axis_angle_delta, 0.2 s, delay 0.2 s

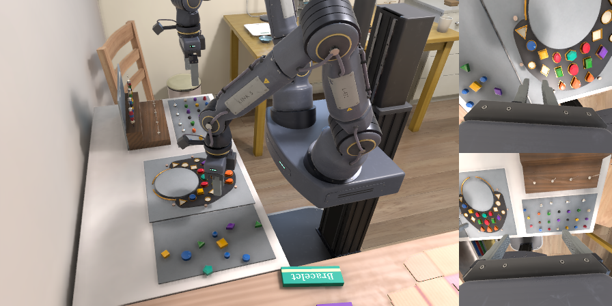R 408 -178 1035, 0 0 -100, 0 -100 0, 110. L 403 151 850, 0 0 -100, -43 -90 0, 26. Camera 555 830 1497, -21 -77 -61, -97 26 0

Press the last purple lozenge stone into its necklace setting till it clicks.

right position: 0.0 0.0 0.0
left position: -0.4 9.7 -0.3; rotation: 0.02 -0.01 1.00 6.6
